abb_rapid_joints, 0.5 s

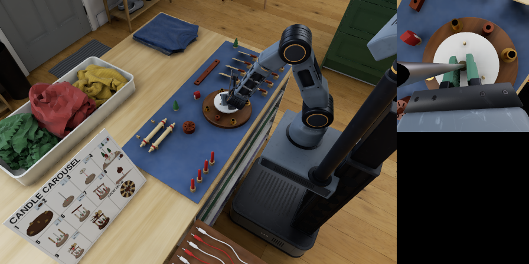R joints -17 24 135 -88 40 149, 443 -13 93, 43 -55 -72, -79 -62 0, 16. Torso joints 474. Base. Camera 83 852 1083, 31 -50 -81, -85 -53 0
MoveAbsJ [-16.5,24.0,134.9,-88.5,40.3,149.2], vmax, fine, tool0;
g_MoveTo 16.1;
Set_torso [474.1];
Set_base [0.0,0.0,0.0];

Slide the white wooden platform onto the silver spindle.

MoveAbsJ [-16.5,24.0,134.9,-88.4,40.3,149.1], vmax, fine, tool0;
g_MoveTo 32.2;
Set_base [0.1,0.0,0.0];
